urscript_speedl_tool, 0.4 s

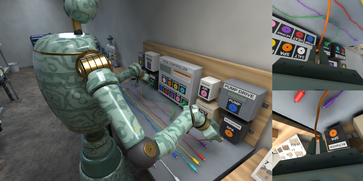R 359 540 481, 70 71 -1, 0 1 100, 12. L 65 481 1012, 45 71 54, -76 -2 65, 13. Base. Camera 655, -3 48 88, 100 6 0

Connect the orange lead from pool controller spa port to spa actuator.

speedl(in_tool([-0.030, 0.036, 0.081, -0.49, 0.01, -0.50]), a=5) # right
rq_move(255) # right
speedl(in_tool([-0.060, -0.155, 0.010, 0.44, -0.01, 0.43]), a=5) # left
rq_move(255) # left
set_base([0.000, 0.000, 0.000])
